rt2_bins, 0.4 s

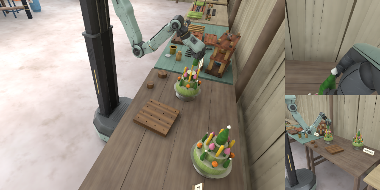R 657 4 334, 13 36 -93, 95 -31 1, 9, tips 20 37 148, 21 77 150, 8 54 76, -14 52 68. Base. Camera 743 -1031 847, -31 68 -66, 90 43 2

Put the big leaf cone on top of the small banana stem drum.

0 121 121 117 128 128 128 255 128 128 128 128 128 128 128 128 128 128 128 128 128 128 128
